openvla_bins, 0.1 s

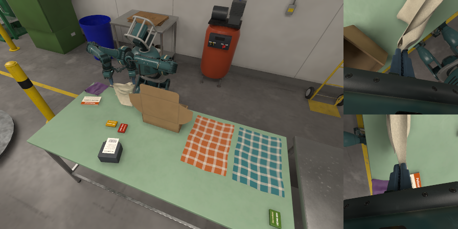R -477 -252 1354, -2 68 73, -4 73 -68, 2. L -292 -248 1312, -1 68 73, -21 -72 66, 2. Base. Camera 1857, 2 -68 -74

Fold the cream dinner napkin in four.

127 120 126 127 132 132 2 128 125 125 129 119 118 4 128 128 128
